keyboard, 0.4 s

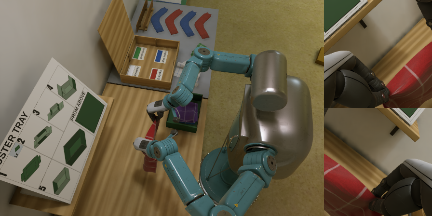R -33 978 534, -2 100 -7, -97 0 25, 0, tips 14 44 123, 22 50 126, 2 48 126. L -73 972 384, 5 99 11, 92 0 -38, 0, tips 16 -42 123, 22 -48 125, 6 -43 123. Base. Camera 1256, 0 85 52, 100 0 0

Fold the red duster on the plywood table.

-
